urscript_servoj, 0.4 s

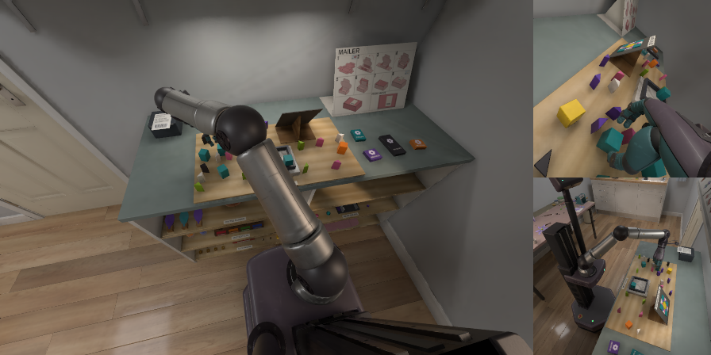R joints -28 51 10 52 -37 101 128, 592 216 893, 0 0 -100, -3 -100 0, 48, tips 15 15 125, 24 78 126, 6 78 125, -10 40 65, -21 39 59. Torso joints 542. Base. Head -12 54. Camera 14 140 1418, 57 -12 -81, -20 -98 0
servoj([-0.4891, 0.8953, 0.1668, 0.8995, -0.6392, 1.7555, 2.2297])
rq_move(127)
set_thumb([0.015, 0.015, 0.125])
set_index([0.024, 0.078, 0.126])
set_middle([0.006, 0.078, 0.125])
set_ring([-0.010, 0.040, 0.065])
set_little([-0.021, 0.039, 0.059])
set_torso([0.542])
set_base([0.000, 0.000, 0.0000])
set_head([-0.2043, 0.9491])

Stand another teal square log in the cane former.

servoj([-0.4739, 0.9158, 0.1951, 0.9158, -0.6520, 1.7402, 2.2699])
rq_move(165)
set_thumb([0.015, 0.022, 0.125])
set_index([0.024, 0.069, 0.126])
set_middle([0.006, 0.071, 0.125])
